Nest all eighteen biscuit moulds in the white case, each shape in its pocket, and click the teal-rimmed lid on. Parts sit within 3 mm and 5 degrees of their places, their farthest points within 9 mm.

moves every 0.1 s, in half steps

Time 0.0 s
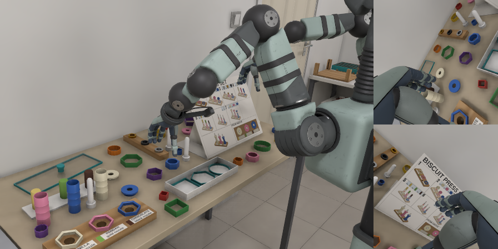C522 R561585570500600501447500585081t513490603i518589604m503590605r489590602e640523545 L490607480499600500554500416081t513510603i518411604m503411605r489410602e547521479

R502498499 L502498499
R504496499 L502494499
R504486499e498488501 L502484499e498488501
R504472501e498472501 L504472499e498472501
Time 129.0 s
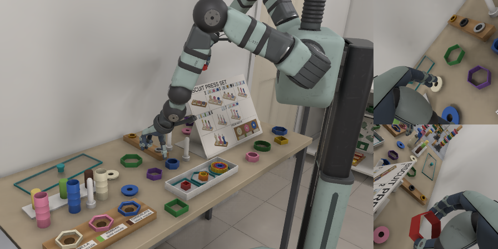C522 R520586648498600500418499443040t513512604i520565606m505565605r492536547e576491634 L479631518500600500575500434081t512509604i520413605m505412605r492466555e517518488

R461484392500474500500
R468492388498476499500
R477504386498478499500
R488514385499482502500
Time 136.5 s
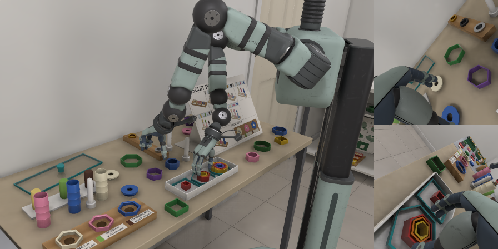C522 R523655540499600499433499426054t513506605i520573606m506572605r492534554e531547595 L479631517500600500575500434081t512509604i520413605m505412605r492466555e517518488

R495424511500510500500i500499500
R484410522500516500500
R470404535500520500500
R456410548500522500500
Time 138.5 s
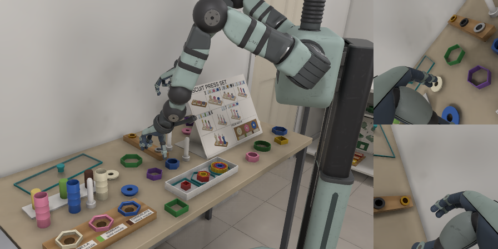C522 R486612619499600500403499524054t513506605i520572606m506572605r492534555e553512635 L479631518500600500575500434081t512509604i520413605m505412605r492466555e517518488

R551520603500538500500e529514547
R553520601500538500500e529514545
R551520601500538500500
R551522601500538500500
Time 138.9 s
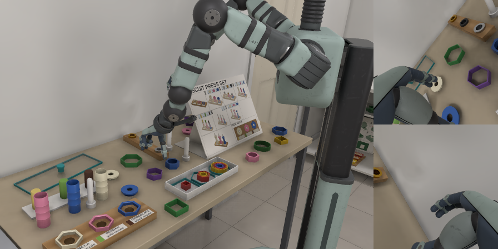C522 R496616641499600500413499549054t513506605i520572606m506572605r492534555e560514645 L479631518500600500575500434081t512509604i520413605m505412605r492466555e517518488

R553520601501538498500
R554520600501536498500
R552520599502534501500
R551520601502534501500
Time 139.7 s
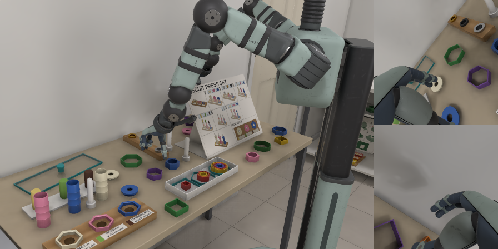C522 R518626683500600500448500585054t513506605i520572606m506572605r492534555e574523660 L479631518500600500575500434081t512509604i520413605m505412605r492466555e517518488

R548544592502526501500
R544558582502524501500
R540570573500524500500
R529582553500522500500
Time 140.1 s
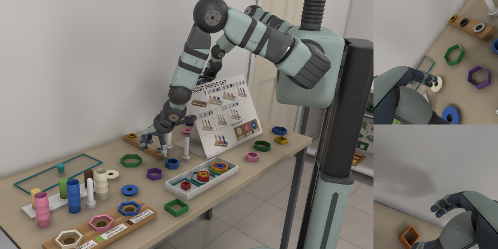C522 R526636700500600500462500593054t513506605i520572606m506572605r492534555e575533663 L479631518500600500575500434081t512509604i520413605m505412605r492466555e517518488

R520584534500518500500
R510570515502512501500
R505550503502508501500
R502526499
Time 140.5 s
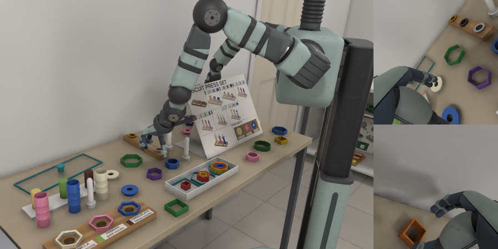C522 R530653707500600500474500597054t513506605i520572606m506572605r492534555e569546662 L479631518500600500575500434081t512509604i520413605m505412605r492466555e517518488

hold
hold
hold
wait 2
R501496496
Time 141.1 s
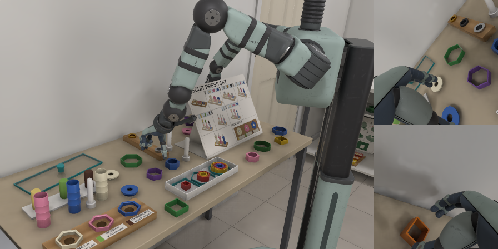C522 R530655707500600501474499597054t513506605i520572606m506572605r492534555e568547662 L479631518500600500575500434081t512509604i520413605m505412605r492466555e517518488

hold
hold
hold
R505510497t500503500i500498500m500496500
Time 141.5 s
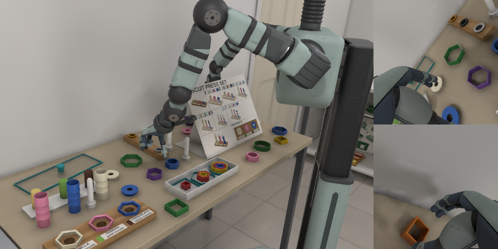C522 R530655707500600501474499597054t513506605i520572606m506572605r492534555e568547662 L479631518500600500575500434081t512509604i520413605m505412605r492466555e517518488

R507524498498500501500t500502500i500500499m500499500
R505532497t500506500i500498500m500497500r500500499
R501530498t500502500r500500501
R501522498t500502500i500498500
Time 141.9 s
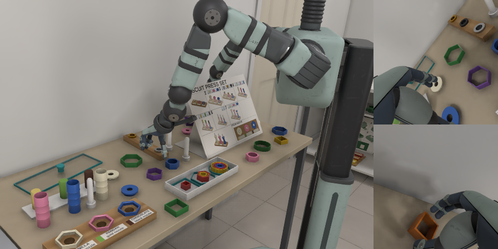C522 R530661707499600499474500597047t513510605i520570606m506569605r492534555e567552661 L479631518500600500575500434081t512509604i520413605m505412605r492466555e517518488

R503514497t500506500i500496500m500496500r500500499
R503506497t500500499i500500499m500499500r499500500
Rt500499500i500499500r499500500
Ri500501500r500500501
Rm500501500
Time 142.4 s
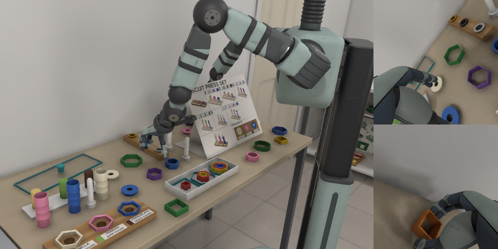C522 R531663707499600500474500597046t513511605i520569605m506568605r491534556e566554660 L479631518500600500575500434081t512509604i520413605m505412605r492466555e517518488

Rt500502500i500498500m500498500
Rt500505500i500495500m500495500
hold
Rt500505500i500495500m500495500
Rt500504500i500495500m500495500
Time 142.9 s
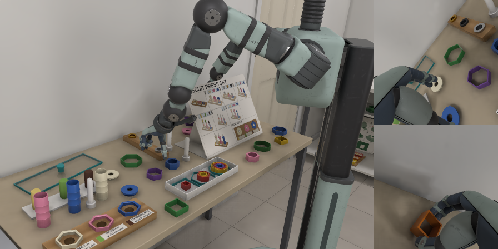C522 R530663707499600500474500597035t513516605i520563605m506562605r492534556e566554660 L479631518500600500575500434081t512509604i520413605m505412605r492466555e517518488

Rt500504500i500495500m500495500
Rt500499500i500495500m500499500
Rt500503499i500499500m500499499
Rt501508499i500498500m500497499r500500498
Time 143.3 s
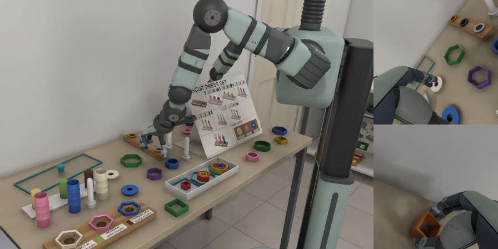C522 R530663707499600500474500597033t513515605i520560606m506561605r492534556e566554660 L479631518500600500575500434081t512509604i520413605m505412605r492466555e517518488

Rt501514497i499497499m500495498
Ri499496499r500500497
Ri499494499m499493499
Rm499493498r500500498
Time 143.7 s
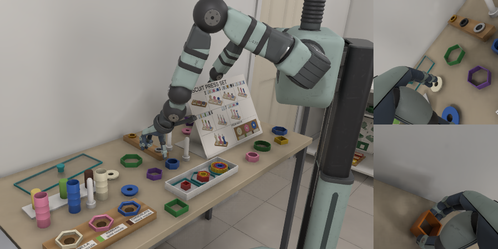C522 R531663707499600500474500597031t513518604i520561605m505561605r492534553e566554660 L479631518500600500575500434081t512509604i520413605m505412605r492466555e517518488

Rr500500498
Rr500500498
R501496498
R501488498r500500498
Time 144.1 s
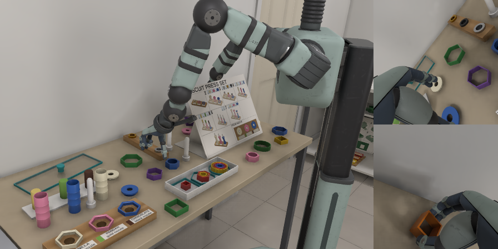C522 R530663707499600500474500597031t513517604i519561606m505560605r492534550e566554660 L479631518500600500575500434081t512509604i520413605m505412605r492466555e517518488

R501480498
R502466499
R502454499t500512498r500501498
R500440492
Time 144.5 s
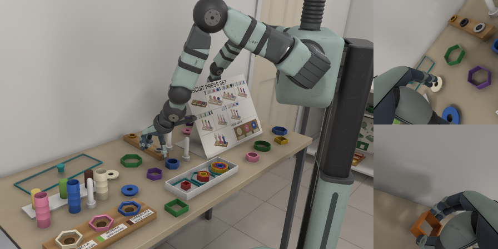C522 R530655707499600499474500597031t513517604i519560606m505560605r492534548e568549662 L479631518500600500575500434081t512509604i520413605m505412605r492466555e517518488

R498430483501498498500e524446511
R492422467501496498500e521440506
R486416451500494500500r500501499e518436501
R485412442500494500500
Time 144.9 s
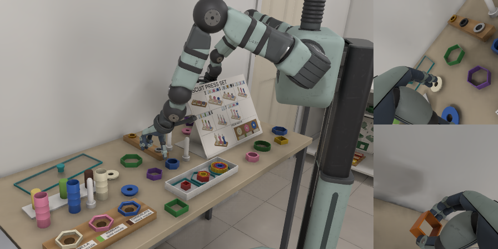C522 R528639699500600499471500596031t512517604i519560606m505560605r492535547e573536663 L479631518500600500575500434081t512509604i520413605m505412605r492466555e517518488

R487410442502494501500
R488408451501494498500
R492402461501492498500
R494398469500492500500
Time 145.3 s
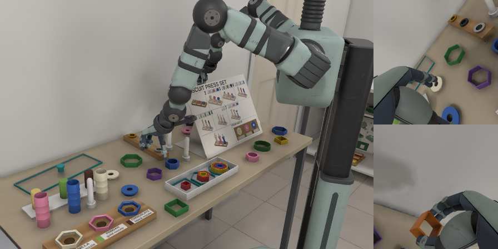C522 R525620689500600500466500594031t512517604i519560606m505560605r492536547e579522661 L479631518500600500575500434081t512509604i520413605m505412605r492466555e517518488

R495398472500492500500
R494398476500494500500
R496398478501494498500e528452481
R497402481501494498500
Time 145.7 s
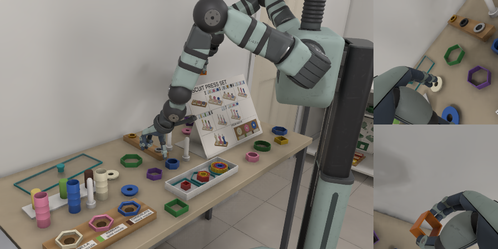C522 R524599685500600500461500592031t512517604i519560606m505560605r492536547e586510658 L479631518500600500575500434081t512509604i520413605m505412605r492466555e517518488

R498410483
R499428487500498500500
R499450489500498500500
R500474494
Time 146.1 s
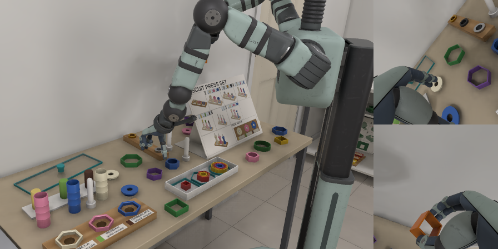C522 R523585683500600500460500592031t512517604i519560606m505560605r492536547e591503655 L479631518500600500575500434081t512509604i520413605m505412605r492466555e517518488

R501490496
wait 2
R502498499
hold
B499502500
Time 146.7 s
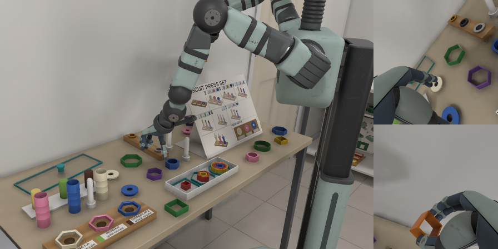C522 R523585683500600500460500592031t512517604i519560606m505560605r492536547e591503654 L479631518500600500575500434081t512509604i520413605m505412605r492466555e517518488

B498509500
B495519499
B492530499
B489540498
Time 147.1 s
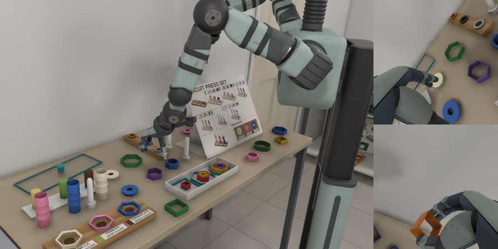C522 R524586677500600499460501592031t512517604i519560606m505560605r492536547e592502647 L479631512500600500575500434081t512509604i520413605m505412605r492466555e517518481

B488549498
B486555498
B484560498
B483564498
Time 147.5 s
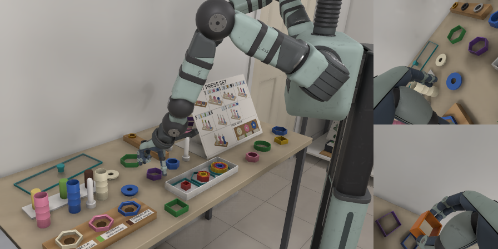C522 R526585653500600500461500592031t512517604i519560606m505560605r492536547e594502624 L481631488500600500574500433081t512509604i520413605m505412605r492466555e518518458

B483567497
B483567497
B483566498
B483564498
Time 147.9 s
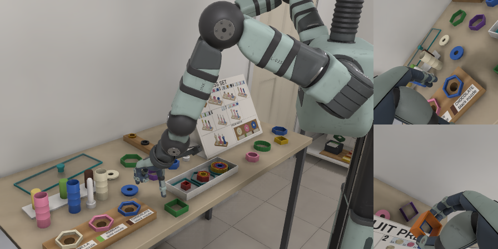C522 R528585624500600500461500592031t512517604i519560606m505560605r492536547e596503595 L482631460500600500574500433081t512509604i520413605m505412605r492466555e519518430

B484560498
B486553498
B488546498
B490538498
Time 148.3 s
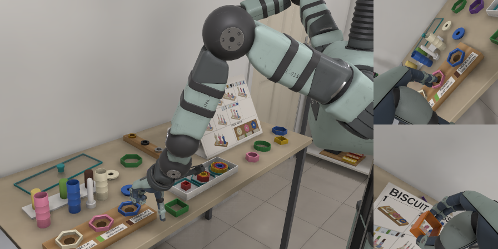C522 R530585602500600500462500592031t512517604i519560606m505560605r492536547e598503571 L483631439500600501573500432081t512509604i520413605m505412605r492466555e520518407

B493529499
B495518500
B498508500
hold
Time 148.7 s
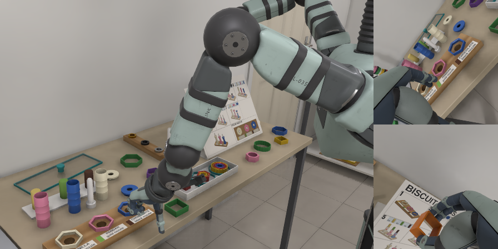C522 R531585591500600500462500592031t512517604i519560606m505560605r492536547e598503562 L483631428500600501573500432081t512509604i520413605m505412605r492466555e520518398

hold
Rt499512498i500494498m500495499
hold
hold
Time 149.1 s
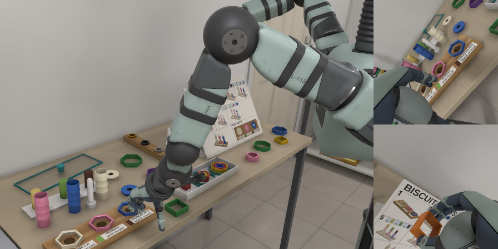C522 R531585593500600500462500593031t511517604i520560605m505560605r492536547e598503562 L483631429500600500573500432081t512509604i520413605m505412605r492466555e520518398

hold
hold
Rt502512498m500494498
hold
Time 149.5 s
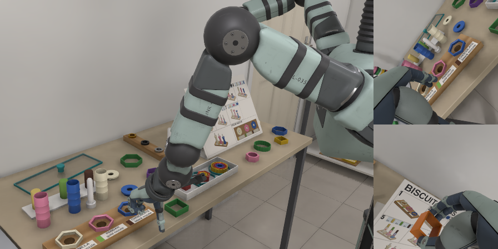C522 R531585592500600500462500592031t511517604i520560605m505560605r492536547e598503562 L483631429500600500573500432081t512509604i520413605m505412605r492466555e520518398

hold
R498516479500498500500
R491534458500496500500
R483554440500492500500
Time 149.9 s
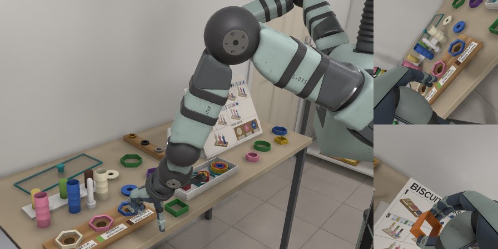C522 R530589589500600500461500592031t511517604i520560605m505560605r492536547e596503562 L483630429500600500573500432081t512509604i520413605m505412605r492466555e520518398

R478566430500490500500
R477572423499488502500
R478572421499486502500
R478572421499484502500t503512498
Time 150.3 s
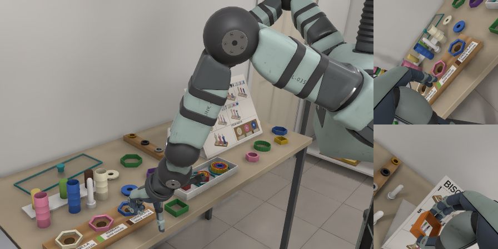C522 R525603574500600500453500588031t511517604i520560605m505560605r492536547e583507560 L483631429500600500573500432081t512509604i520413605m505412605r492466555e520518398

R478572421499482502500
R478572421499482502500
R478572421499482502500
R477572423499482502500e425554465
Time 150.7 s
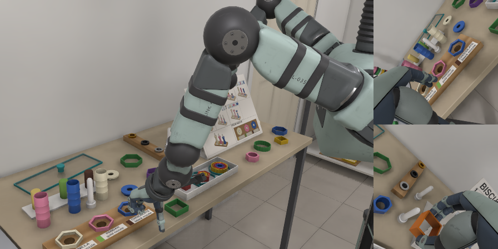C522 R520619558499600500442499581031t513517605i520560605m505560605r492536547e567514554 L483631429500600500573500432081t512509604i520413605m505412605r492466555e520518398

R477572423499482502500e427558462
R477572423500484500500e431562456
R477572423499484502500
R477572423499484502500
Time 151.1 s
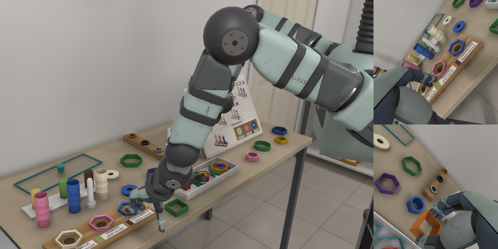C522 R514635542498600500432499574031t513517605i520560605m505560605r492536547e552526545 L483631429500600500573500432081t512509604i520413605m505412605r492466555e520518398

R479570424499486502500
R480566428499488502500
R482558435499490502500t500512498i499494499m500495499
R486546451500494500500
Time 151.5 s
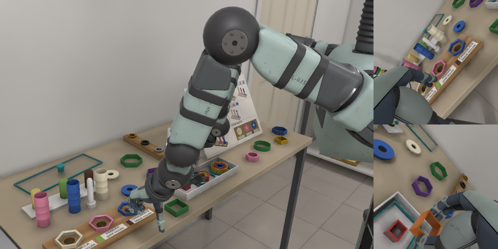C522 R509649527497600499426498567031t513517605i520560605m505560605r492536547e543540533 L483631428500600500573500432081t512509604i520413605m505412605r492466555e520518398

R491532464500496500500
R496516482
hold
hold
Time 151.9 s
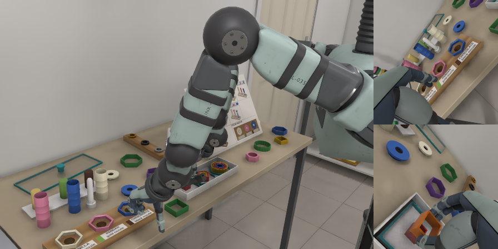C522 R508653522498600499425499566031t513517605i520560605m506560605r492536547e541544529 L483631428500600500573500432081t512509604i520413605m505412605r492466555e520518398

hold
hold
R501498502
hold
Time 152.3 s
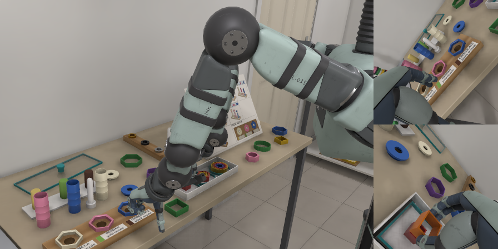C522 R508653522498600499425499566031t513517605i520560605m506560605r492536547e541544529 L483631428500600500573500432081t512509604i520413605m505412605r492466555e520518398

hold
hold
R501504502501500496500
R503508503504502493500
R504512501
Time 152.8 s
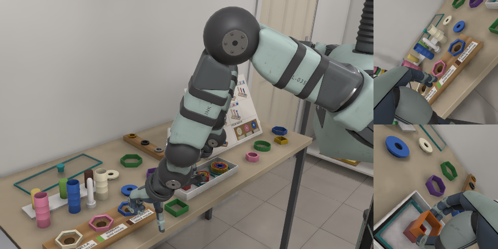C522 R508654523500600501425500566031t513517605i520560605m506560605r492536547e541545528 L483631428500600500573500432081t512509604i520413605m505412605r492466555e520518398

R502516501501500498500
R502520501
R502522501
R502520501
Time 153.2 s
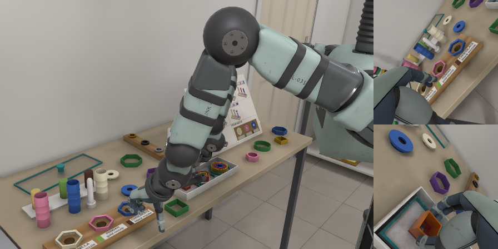C522 R508659523501600501425500566031t513517605i520560605m506560605r492536547e540548527 L483631428500600500573500432081t512509604i520413605m505412605r492466555e520518398

R502518501
R502512501
R502508499
hold
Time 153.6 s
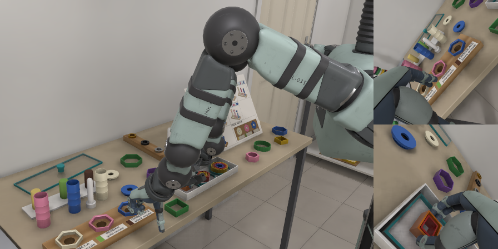C522 R508662523501600501425500566031t513517605i520560605m506560605r492536547e540551527 L483631428500600500573500432081t512509604i520413605m505412605r492466555e520518398

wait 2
R502500501t500506499i500497499m500497499
R502502501t500501500i500499500m500499500
Rt500499500i500501500m500501500
Rm500501500
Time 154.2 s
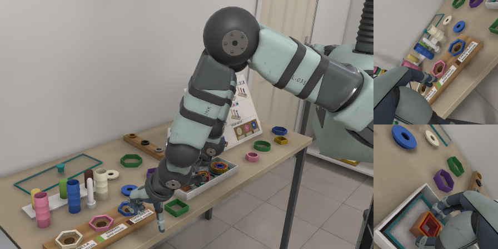C522 R508662523501600501425500566034t513515605i520561605m506561605r492536547e540551527 L483631428500600500573500432081t512509604i520413605m505412605r492466555e520518398

Rt500499500i500501500m500501500
Rt500499500i500502500m500502500
Rt500495500i500505500m500505500
R502498501t500493500i500509500m500508500r500499504
R502490501t500490500i500511501m500510500r500498505
R502478501t500490500i500512501m500511500r500498506
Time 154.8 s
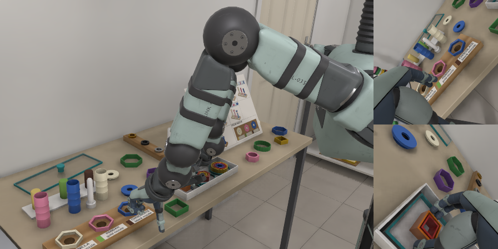C522 R508661523501600501425500566049t512509605i520570605m506569606r492535550e540551527 L483631428500600500573500432081t512509604i520413605m505412605r492466555e520518398

R502464501t500491500i500509500m500510500r500499505
R499458504500502500500
R477460517500508500500r500500502
R452470533500518500500
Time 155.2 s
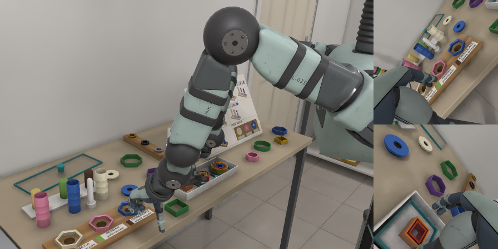C522 R506654524501600501427500568067t512500605i520579605m506579606r492533555e541545528 L483631428500600500573500432081t512509604i520413605m505412605r492466555e520518398

R429484549500528500500
R416496556499536502500
R414504556499536502500
R422506551499532502500
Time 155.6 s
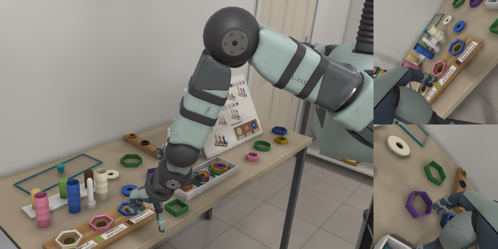C522 R489653535501600500444500583067t512500605i520579605m506579606r492533555e540549526 L483631428500600500573500432081t512509604i520413605m505412605r492466555e520518398

R439504541499524502500
R457502530499514502500
R477500517
hold
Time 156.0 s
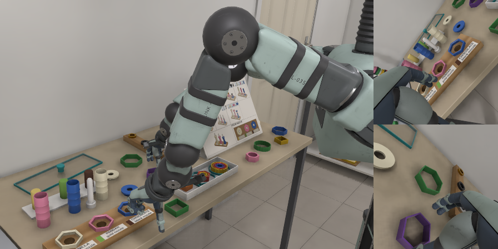C522 R479654541500600500455500589067t512500605i520579605m506579606r492533555e539558521 L483631428500600500573500432081t512509604i520413605m505412605r492466555e520518398

hold
R504498501
R504500501i500499500m500499500
R506512502t500502500
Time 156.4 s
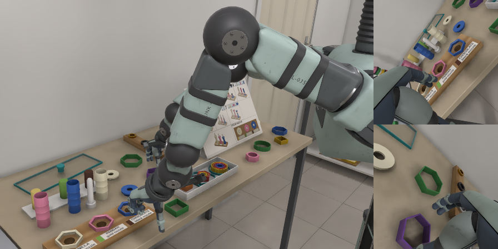C522 R479654542500600500455500589067t512500605i520579605m506579606r492533555e539558521 L483631428500600500573500432081t512509604i520413605m505412605r492466555e520518398

R508526502t500507501i500497501m499496500r500501499
R506532502t500499500i500499500m499500500r500500501
R504530501t500499500m500501500r500500501
R504524499t500497499i500501499
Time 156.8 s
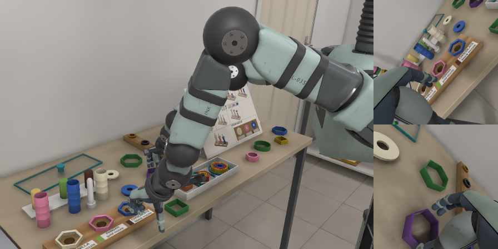C522 R480661542500600500454500589064t512501605i520577606m505578606r492534556e540564519 L483631428500600500573500432081t512509604i520413605m505412605r492466555e520518398

R504516499
Ri500501500
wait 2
Rt500502500i500498500m500499500
Rt500505500i500495500m500495500
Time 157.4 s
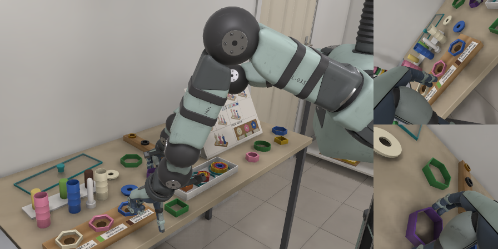C522 R480662542500600500454500589064t512501604i520577605m506578606r492534556e540566518 L483631428500600500573500432081t512509604i520413605m505412605r492466555e520518398

Rt500505500
Rt500505500i500495500m500495500
Rt500505500i500495500m500495500
Rt500505500i500495500m500495500
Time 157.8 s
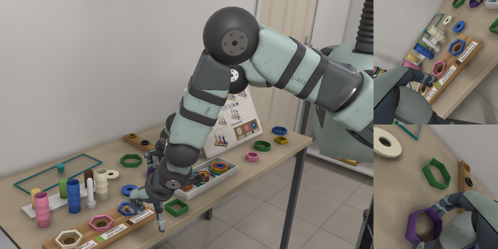C522 R480662542500600500454500589053t512506604i520572605m505572606r492534556e540566518 L483631428500600500573500432081t512509604i520413605m505412605r492466555e520518398

Rt500501500i500495500m500495500
Rt500503500i500499500m500499499
Rt501508500i500498500m500498499r500500499
Rt501514499i499497500m500496499r500500497
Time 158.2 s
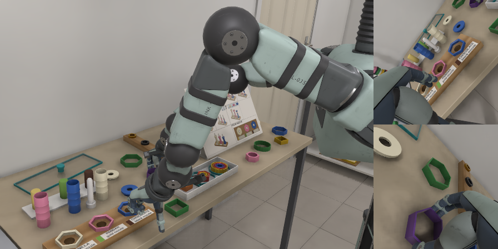C522 R480662542500600500454500589051t513507604i520571605m506571605r492534555e540566518 L483631428500600500573500432081t512509604i520413605m505412605r492466555e520518398

Ri499495500
Ri499493499m500493499
Rr500500498
Rr500500498
